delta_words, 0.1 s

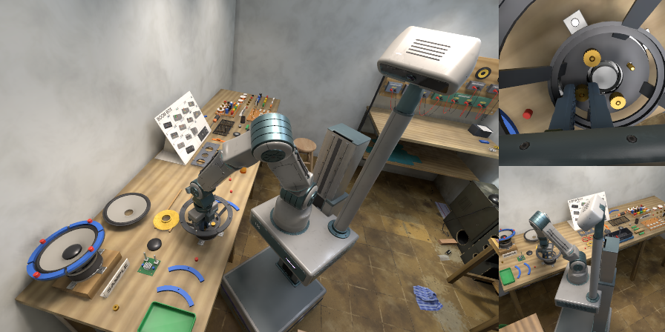R -103 785 583, 0 100 0, 63 0 78, 14. Base. Camera 848, 6 62 79, 99 -10 0

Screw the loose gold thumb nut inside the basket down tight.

R away 1 cw 21 close 14 B500500500
